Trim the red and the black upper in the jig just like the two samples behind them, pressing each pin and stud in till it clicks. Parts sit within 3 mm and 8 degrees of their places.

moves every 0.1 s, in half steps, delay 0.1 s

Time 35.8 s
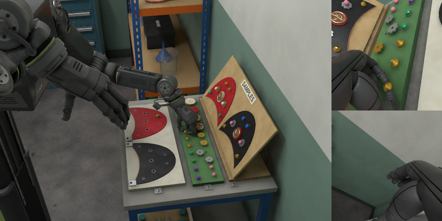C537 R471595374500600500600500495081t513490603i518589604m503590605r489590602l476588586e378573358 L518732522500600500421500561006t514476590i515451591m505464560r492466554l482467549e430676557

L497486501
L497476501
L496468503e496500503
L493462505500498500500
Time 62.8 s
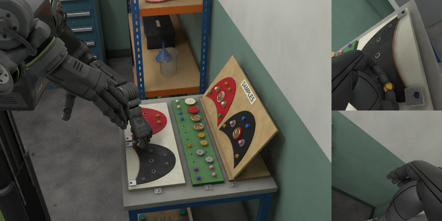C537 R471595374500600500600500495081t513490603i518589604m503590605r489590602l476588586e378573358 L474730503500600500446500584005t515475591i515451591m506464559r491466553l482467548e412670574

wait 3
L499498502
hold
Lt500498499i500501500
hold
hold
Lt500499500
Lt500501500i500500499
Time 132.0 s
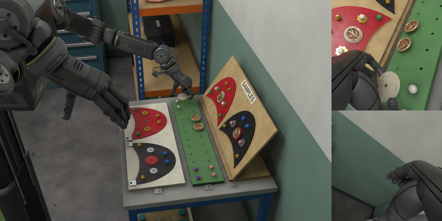C537 R471595375500600500600500495081t513490603i518589604m503590605r489590602l476588586e378573358 L512721563501600501412500548025t513487590i514434591m505463555r491465549l482466544e422651590

L389498426497506501500
L389502426
L390506428497504501500
L397518432499504502500
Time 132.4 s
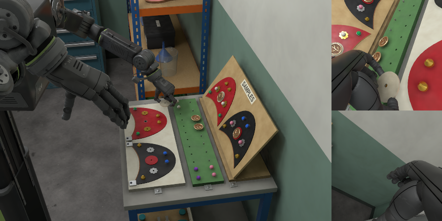C537 R471595374500600500600500495081t513490603i518589604m503590605r489590602l476588586e378573358 L493721550501600500414500550025t513487590i514434591m505463555r491465549l482466544e411648594

L410532443499506502500
L435544459
L460546476500504500500
L481532489
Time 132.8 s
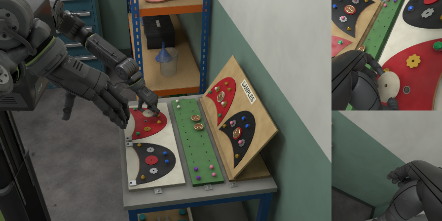C537 R471595374500600500600500495081t513490603i518589604m503590605r489590602l476588586e378573358 L479727541500600500415500553025t513487590i514434591m505463555r491465549l482466544e404652592

L493518496500502500500
hold
hold
hold
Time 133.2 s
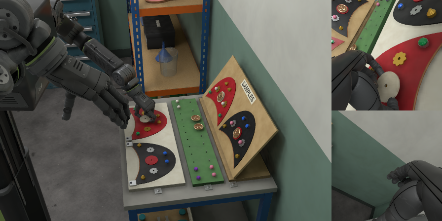C537 R471595374500600500600500495081t513490603i518589604m503590605r489590602l476588586e378573358 L478730540500600500416500554025t513487590i514434591m505463555r491465549l482466544e404653591

L498500499
L500504500
L499506502
L499506502
L499504502
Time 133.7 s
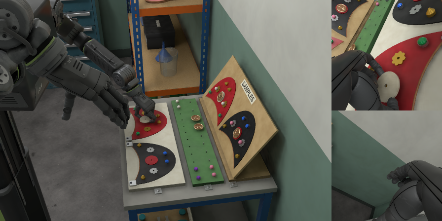C537 R471595374500600500600500495081t513490603i518589604m503590605r489590602l476588586e378573358 L478731540500600500416500554025t513487590i514434591m505463555r491465549l482466544e404654591

hold
hold
hold
Lt500498500i500503500
L498498499t499500500i500501500
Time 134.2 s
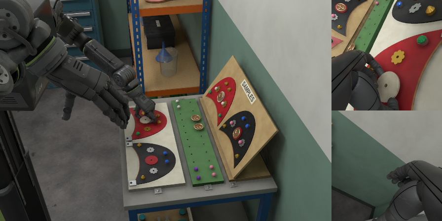C537 R471595374500600500600500495081t513490603i518589604m503590605r489590602l476588586e378573358 L478731540500600500416500554026t513487591i513434592m505463555r491465549l482466544e404654591

Lt499501500i500499500
Lt500502500i500498500
L497498501t500502500i500498500
L499496502t500503501i500497500
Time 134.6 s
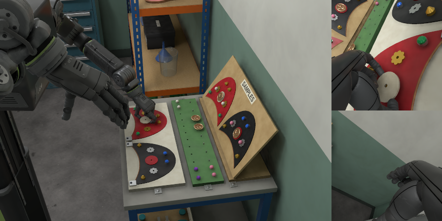C537 R471595374500600500600500495081t513490603i518589604m503590605r489590602l476588586e378573358 L478731540500600500416500554028t513489591i513432592m505463555r491465549l482466544e404654591

L499488502t500504503i499496503m500500503r500500502l500500501
L500478500m500500505r500501504l500500503
L505466498500502500500m500500505r500501503l500501502
L515458496t500501500m500500504l500500501
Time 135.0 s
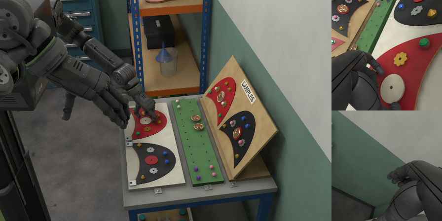C537 R471595374500600500600500495081t513490603i518589604m503590605r489590602l476588586e378573358 L478728540500600500416500554034t513493594i512428595m505463559r491466552l482466546e404652592

L543456490497504501500m500500503r500500502l500500501
L571460483497504501500
L596474478497504501500l500500502
L611486474497504501500r500500502
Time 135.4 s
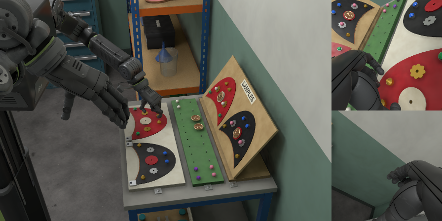C537 R471595374500600500600500495081t513490603i518589604m503590605r489590602l476588586e378573358 L489721538499600499417500556035t513493593i512428595m505463562r491466554l481466548e412653591

L618492473
L619496471500504500500l501500501
L619496471500504500500
L619498471498504499500
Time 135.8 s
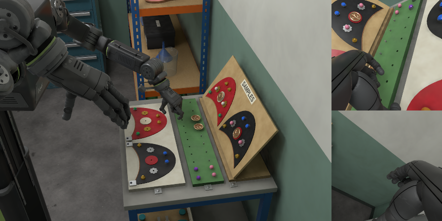C537 R471595374500600500600500495081t513490603i518589604m503590605r489590602l476588586e378573358 L509721533498600498418499557035t513493593i512428595m505463562r491466555l482466549e427660581

L612500472498504499500
L601506476498504499500l500501501
L575518483500504500500
L547528490500504500500
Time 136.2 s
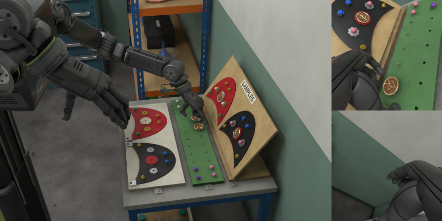C537 R471595374500600500600500494081t513490603i518589604m503590605r489590602l476588586e378573358 L527722528497600497420500560035t513493593i512428595m505463562r491466555l482467550e442662570

L522524495
hold
hold
hold
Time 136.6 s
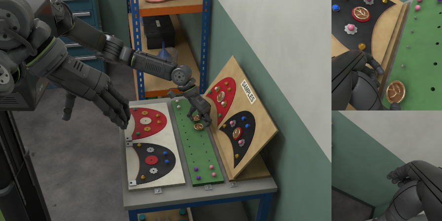C537 R471595374500600500600500495081t513490603i518589604m503590605r489590602l476588586e378574358 L530725528497600497420500561035t513493593i512428595m505463562r491466555l482467550e445663566

hold
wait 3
L498498504
hold
hold
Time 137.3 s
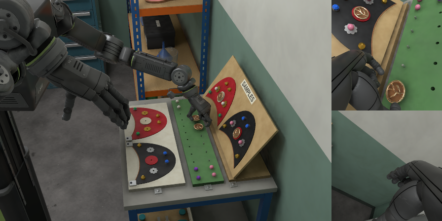C537 R471595374500600500600500495081t513490603i518589604m503590605r489590602l476588586e378574358 L530725528498600497420500561035t513493593i512428595m505463562r491466555l482467550e445663566

hold
hold
L497510501t500494497i500505496
L497520501
L497526501i501504498
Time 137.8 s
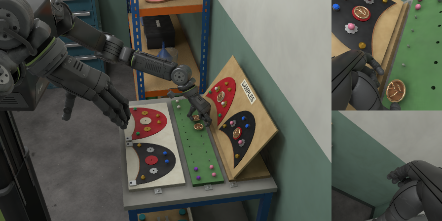C537 R471595374500600500600500495081t513490603i518589604m503590605r489590602l476588586e378574358 L530726528497600497420500560030t513490592i513431592m505463562r491466555l482467550e445663565

L498522499t501495500i501504500
Lt501496500i501505500
L497506501i501505500
Lt500498500i500505500
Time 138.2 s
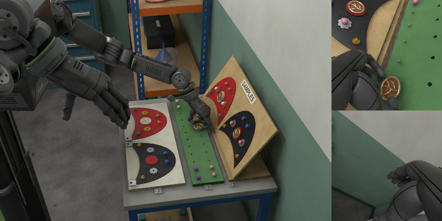C537 R471595374500600500600500495081t513490603i518589604m503590605r489590602l476588586e378573358 L530729528498600497420500561021t514484591i514437591m505463562r491466555l482467550e446664564

Li500505500
Lt500503500i500501500
Lt500500499i501502499m500500499r500500499l500500499
Lt500498499i501503498m500500497r500500498l501500498
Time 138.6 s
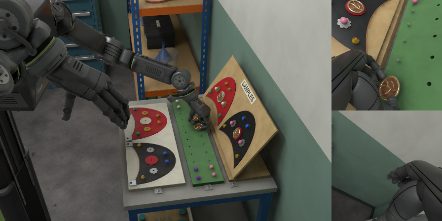C537 R471595374500600500600500495081t513490603i518589604m503590605r489590602l476588586e378573358 L530730528498600497420500561021t514485591i514439592m505463562r491466555l482467550e446664564

Lt500497499i501505498r500500497
L497494501t500496499i500505499m500500497l501500498
L497490501t500496499i500506499m500500497r500500498l500500498
L497484501r500500498l500500498
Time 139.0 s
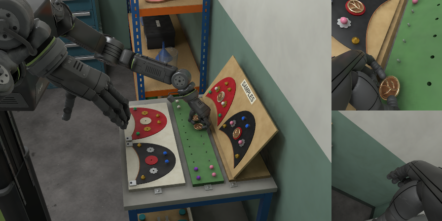C537 R471595374500600500600500495081t513490603i518589604m503590605r489590602l476588586e378574358 L530729528498600497420500561019t514483591i514440592m505463558r492467552l482467547e446664564

L499480502m500500497r500500498l500500498
L499474502
L496470498m500500498r500500498l501499498
L487466489
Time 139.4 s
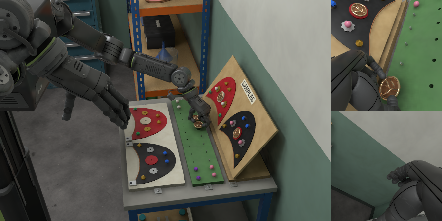C537 R471595374500600500600500495081t513490603i518589604m503590605r489590602l476588586e378574358 L530726528498600497420500560019t514483591i514440592m506463555r492467550l482467545e445663566

L473466478m500499498r500499498l500499499
L450474456
L430486434
L413494418
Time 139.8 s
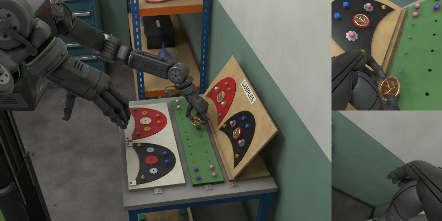C537 R471595374500600500600500495081t513490603i518589604m503590605r489590602l476588586e378574358 L525721523498600498420500560020t514483591i514440592m506462553r492466548l482466544e441664569

L404498409r500499499l500499499
L401498407
L401498407
L401498407
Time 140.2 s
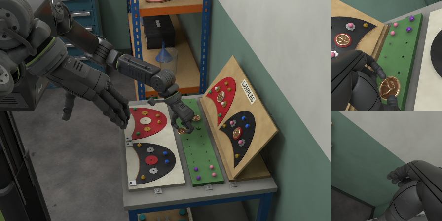C537 R471595374500600500600500495081t513490603i518589604m503590605r489590602l476588586e378573358 L509721508498600498420500560020t514483591i514440592m506462553r492465548l482465543e432669568

L403500408
L405504411
L413508418
L435520437
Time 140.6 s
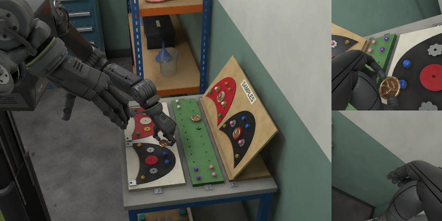C537 R471595374500600500600500495081t513490603i518589604m503590605r489590602l476588586e378573358 L493721492498600497420500560020t514483591i514440592m506462553r492465547l482465543e424676562

L456528458
L478524481
L490514493
hold
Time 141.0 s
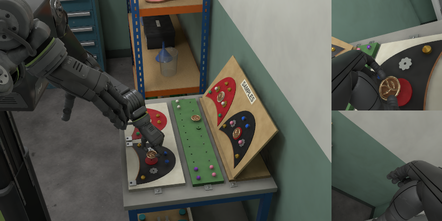C537 R471595374500600500600500495081t513490603i518589604m503590605r489590602l476588586e378573358 L486725485498600497420500560020t514483591i514440592m506462553r492465547l482465543e421678558

hold
hold
L496502503497504501500
L496504503494506504500
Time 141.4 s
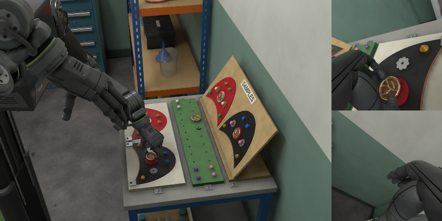C537 R471595374500600500600500495081t513490603i518589604m503590605r489590602l476588586e378573358 L485726484497600497421500561020t514483591i514440592m506462553r492465547l482465543e421678558

L496506503494506504500
L499506502
L497508501
L497506501t498496499i501507498r499499499
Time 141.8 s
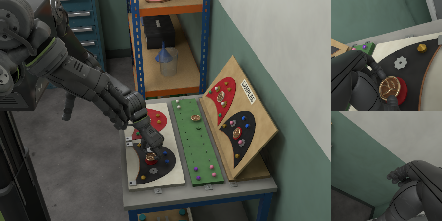C537 R471595374500600500600500495081t513490603i518589604m503590605r489590602l476588586e378573358 L485727484496600495422500563020t514483591i514440592m506462553r492465547l482465543e422678559

L497504501
hold
hold
hold
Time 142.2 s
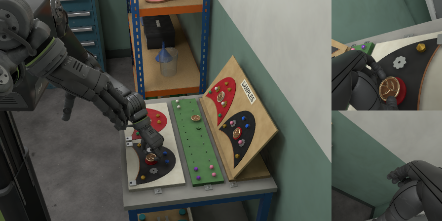C537 R471595374500600500600500495081t513490603i518589604m503590605r489590602l476588586e378573358 L485727484496600494422500563020t512483591i514440592m506462553r491464547l482465543e422678559

L499502502t501493497i502509496
L499504502t501490496i502512495
hold
L499506502
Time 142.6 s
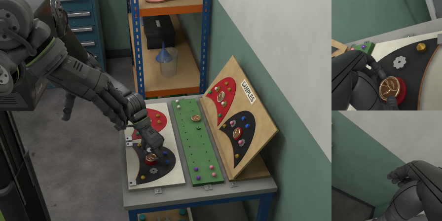C537 R471595374500600500600500495081t513490603i518589604m503590605r489590602l476588586e378573358 L485728484496600494422500563020t513483591i514440592m506462553r491464547l482465543e422678559

L501508503
L499510502
L498512504
L499512502
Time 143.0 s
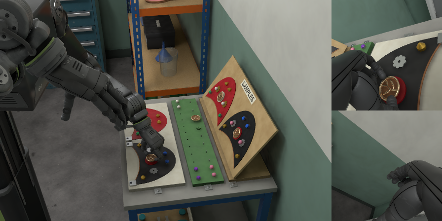C537 R471595374500600500600500495081t513490603i518589604m503590605r489590602l476588586e378573358 L485728484496600494422500563020t513483591i514440592m506462553r491464547l482465543e422678559

hold
hold
L499504502
L499500502
hold
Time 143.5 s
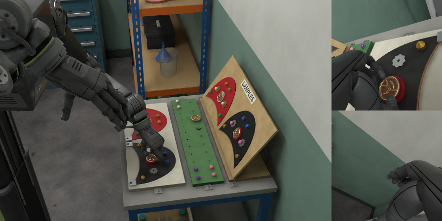C537 R471595374500600500600500495081t513490603i518589604m503590605r489590602l476588586e378573358 L486729484496600495422500563020t513483590i514440591m506462553r491464547l482465543e422678559

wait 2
L499500502t500492498i501509497
L499498502t500497499i500503499
Lt500501500i500499500
Lt500502500
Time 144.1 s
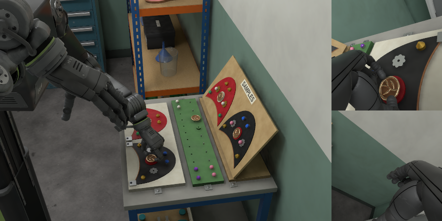C537 R471595374500600500600500495081t513490603i518589604m503590605r489590602l476588586e378573358 L486728484496600495422500563021t513484591i514439592m506462553r491464547l482465543e422678559

Lt500503500i500498500
Lt500501500i500497500m500501503r500500501l500501502
Lm500500505r500501503l500501503
L497496501m500500505r501503504l501502505
L497492501m500500505r500501505
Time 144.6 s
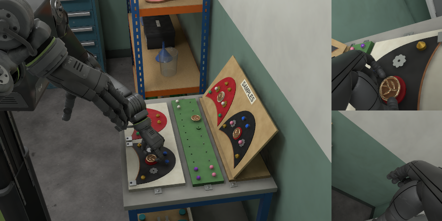C537 R471595374500600500600500495081t513490603i518589604m503590605r489590602l476588586e378573358 L486728484496600495422500563023t513485591i514436592m506463557r491465549l481466545e422678559

L499490502m500501504l500500502
L499492502m500501503r500500502l500500501
Lr500500502l500500501
Lm500500501
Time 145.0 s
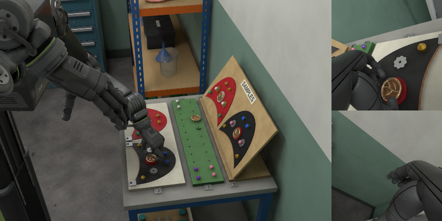C537 R471595374500600500600500495081t513490603i518589604m503590605r489590602l476588586e378573358 L486727484496600495422500563023t513485591i514436592m505464562r491466554l482467549e422678559

Lr500500502l500500501
hold
Ll501500501
L496500503502500496500t501495500i500505500
L497502501508500493500
L497502501511500492500
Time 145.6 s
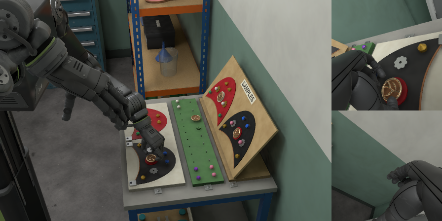C537 R471595374500600500600500495081t513490603i518589604m503590605r489590602l476588586e378573358 L486727484497600495422500563019t514483591i514439592m505463562r492466555l482467550e422678559

L497500501508500493500t500500499i500502499
L499502502t501492497i502509496m500500498r500500498l500500499
L499504502t500499500i500501500m500500501r501500500l500500501
L499506502t500495499i501505499m500500499r500500499l500500499
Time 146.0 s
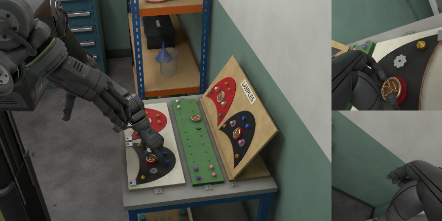C537 R471595374500600500600500495081t513490603i518589604m503590605r489590602l476588586e378573358 L486728484500600500422500563010t514477589i515446589m506463561r492466555l482467549e421678558

L497506501t500503501i499496502m500500501r500500501l500500501
L497506501
L497506501500498500500t500503501
L496508503500496500500t500503502i499496502
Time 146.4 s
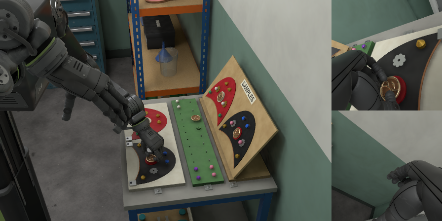C537 R471595374500600500600500495081t513490603i518589604m503590605r489590602l476588586e378573358 L486728484500600500422501563011t514478589i515444590m506464562r492466555l482467550e421679558

L498510504i499496502
L498510504500496500500t500503502i499496502
L498512504502496501500i499495502
L498514504502496501500
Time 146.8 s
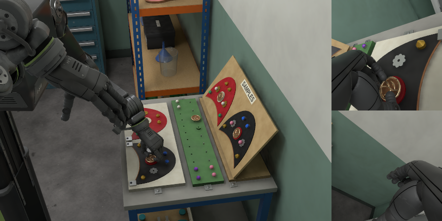C537 R470595374500600500600500495081t513490603i518589604m503590605r489590602l476588586e378573358 L486728484501600499421501561012t514478589i515444590m506464562r492466556l482467551e420679557

L500516504t500504502i499494503
L500518504
L500518504t500505503
L500520504i499493504
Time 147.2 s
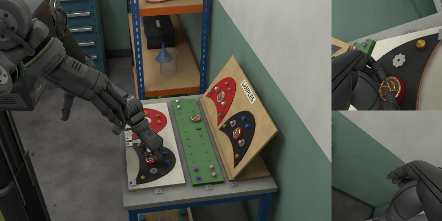C537 R470595374500600500600500495081t513490603i518589604m503590605r489590602l476588586e378573358 L486729484501600500420501560012t514478589i515444590m506464562r492466556l482467551e420679556

L500520504
L500522504t500505504i498492505
L500520504
L498516504
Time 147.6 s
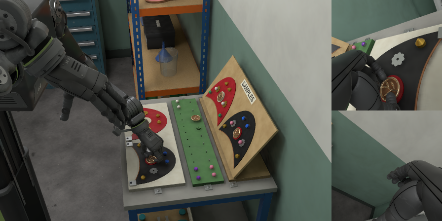C537 R470595374500600500600500495081t513490603i518589604m503590605r489590602l476588586e378573358 L486730484501600500420501560014t514480590i514443591m506464562r492466556l482467551e420679556

L498512504
L500506504i498492504
L500498504
L500496504
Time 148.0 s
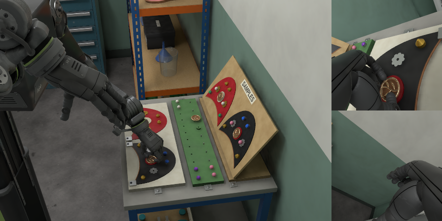C537 R470595374500600500600500495081t513490603i518589604m503590605r489590602l476588586e378573358 L486729484500600500420500560015t514480592i514441592m506464562r492466556l482467551e420679556

Li499494502
Lt500503501i501504498
Lt500502500i501506497
Li501505498
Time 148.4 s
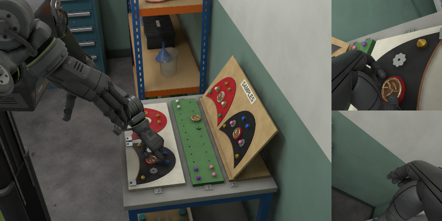C537 R471595374500600500600500495081t513490603i518589604m503590605r489590602l476588586e378573358 L486729484500600500420500560018t514482592i514439593m506464562r492466556l482467551e420679557

Lt500500499
L499496502t499504499i500497499
L503480508498498499500t497508499i499491499
L511462519498496499500t498510502i498488503
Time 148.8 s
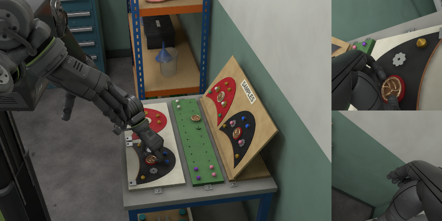C537 R471595374500600500600500495081t513490603i518589604m503590605r489590602l476588586e378573358 L486728485500600500420500560023t513486591i514437591m506464562r492466556l482467551e420679557

L528454543497494501500i499491503
L547458568499492502500
L564470592499492502500
L574484603
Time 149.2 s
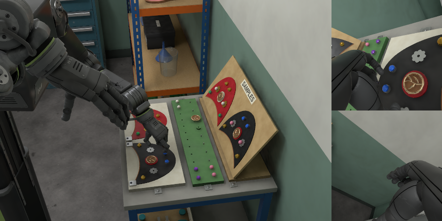C537 R471595374500600500600500495081t513490603i518589604m503590605r489590602l476588586e378573358 L493721494499600499418500557034t512493594i513428594m506464562r492466556l482467551e423675563

L579492608498494499500
L580496610498492499500
L579498612498492499500
L579498612500492500500
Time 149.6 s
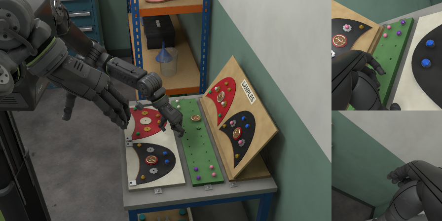C537 R471595374500600500600500495081t513490603i518589604m503590605r489590602l476588586e378573358 L507721513499600498415500553034t512493594i513428594m506464562r492466556l482467551e429669571

L578498609499494502500
L578500609499494502500
L576502604498492499500
L569508596498492499500
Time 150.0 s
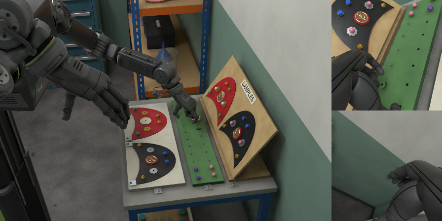C537 R471595374500600500600500495081t513490603i518589604m503590605r489590602l476588586e378573358 L522721533498600497413500550034t512493594i513428594m506464562r492466556l482467551e435663575

L551518574498492499500
L534526550500494500500
L516524526
hold
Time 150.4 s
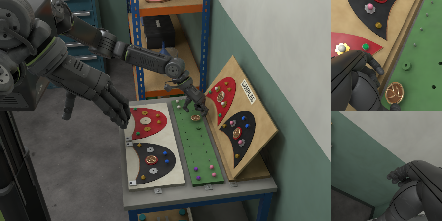C537 R471595374500600500600500495081t513490603i518589604m503590605r489590602l476588586e378574358 L528724541498600496412500547034t512493594i513428594m506464562r492466556l482467551e440662573

L498504504501498498500
hold
hold
hold
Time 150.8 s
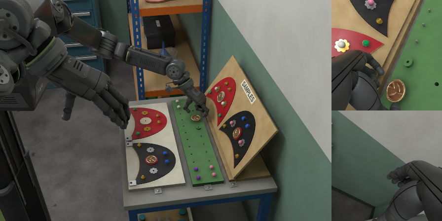C537 R471595374500600500600500495081t513490603i518589604m503590605r489590602l476588586e378573358 L528725542499600497411500546034t512493594i513428594m506464562r492466556l482467551e440662573

L500510500t501496497i501505497
L500520500
L498524499t500495498i500504498
L498522499t500496499i500504500
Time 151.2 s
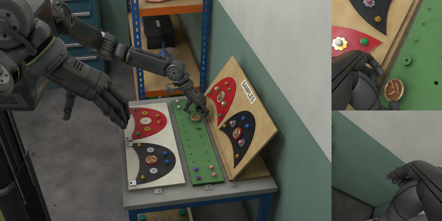C537 R471595374500600500600500495081t513490603i518589604m503590605r489590602l476588586e378573358 L528728542499600497411500546027t513488591i513433591m506464562r492466556l482467551e440663571

Lt500495500i500505500
L497506501t501495500i501505500
Li501505500
Li501505500
